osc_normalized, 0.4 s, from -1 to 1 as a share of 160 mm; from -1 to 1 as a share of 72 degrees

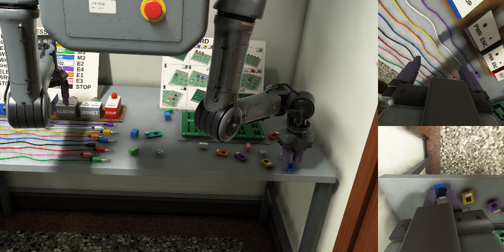R 192 -479 19, 0 0 -100, -19 98 0, 27. L 380 320 102, 0 0 -100, 64 -77 0, 94. Base. Camera -847 -104 696, 88 -4 -47, -1 -100 5

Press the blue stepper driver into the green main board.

[0.008, 0.000, 0.031, 0.000, 0.000, 0.007, 0.63, 0.000, 0.000, 0.000, 0.000, 0.000, 0.000, -1.00, 0.000, 0.000, 0.000]
